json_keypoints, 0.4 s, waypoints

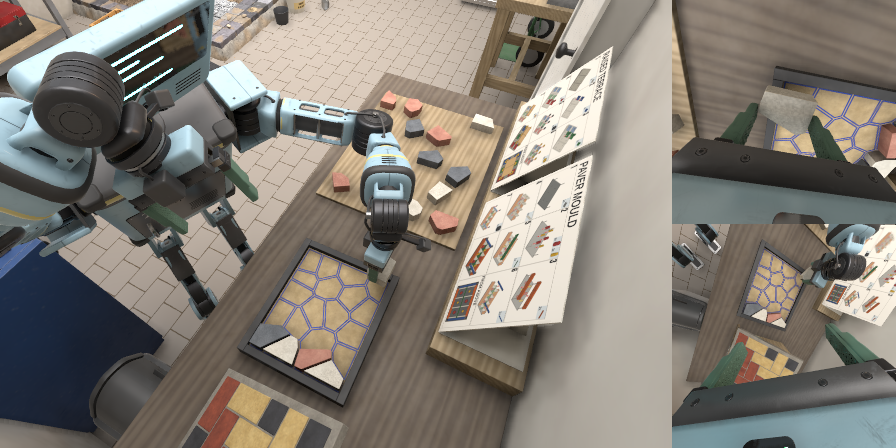R 471 12 496, 19 31 -93, 39 85 36, 110. L 555 300 107, 0 0 -100, 39 -92 0, 70. Base. Camera 833 -44 927, -45 34 -83, 62 79 -1
{"right": {"points": [447.6, -25.0, 607.3, 445.8, -43.0, 472.0, 496.1, 67.3, 519.1]}, "left": {"points": [554.8, 299.7, 226.9, 572.3, 258.2, 106.9, 537.1, 341.0, 106.9]}, "base": [0.0, 0.0, 0.000]}

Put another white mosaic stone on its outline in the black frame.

{"right": {"points": [447.7, -25.4, 607.1, 445.8, -43.3, 471.8, 496.1, 66.9, 519.0]}, "left": {"points": [590.0, 223.8, 219.5, 607.4, 186.8, 99.7, 573.4, 259.5, 99.2]}, "base": [0.0, 0.1, 0.000]}
